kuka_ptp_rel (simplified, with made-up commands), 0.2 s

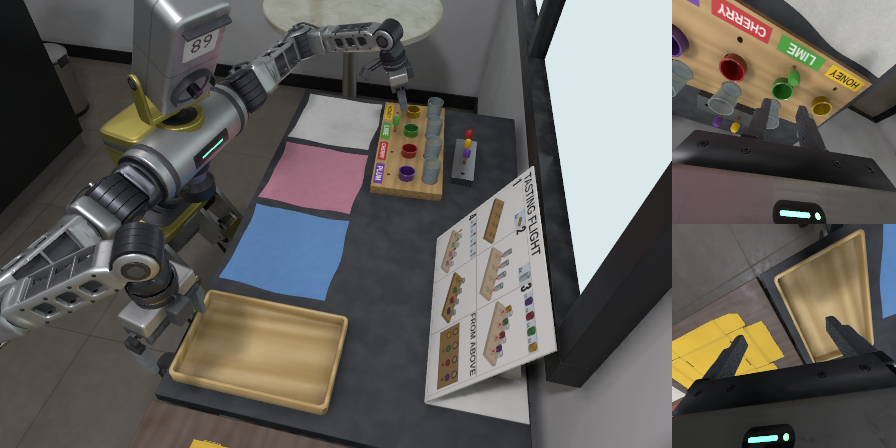R joints 146 84 -115 116 -70 115 -144, 305 -381 982, 0 0 -100, 0 100 0, 110. L joints 122 95 -102 104 82 -96 37, 371 523 914, 25 14 -96, -49 87 0, 36. Torso joints 271. Base. Camera 697 -627 1665, -28 62 -73, 90 43 1

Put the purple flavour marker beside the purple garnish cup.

L: PTP_REL {A1 -1.88, A2 -5.96, A3 -0.49, A4 -4.07, A5 0.66, A6 2.02, A7 3.70}
